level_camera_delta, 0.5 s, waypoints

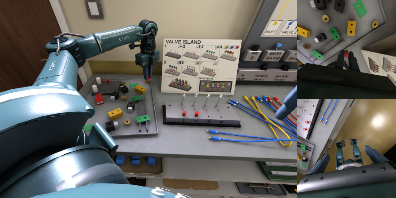R 264 148 101, 0 100 0, 70 0 -72, 110. L -3 314 552, 0 100 1, 70 0 72, 14. Base. Head 46 40. Camera 1354, 0 64 77, 100 0 0

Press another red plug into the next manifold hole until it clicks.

R500500500 L661468392500558500486 B500500500 E499500
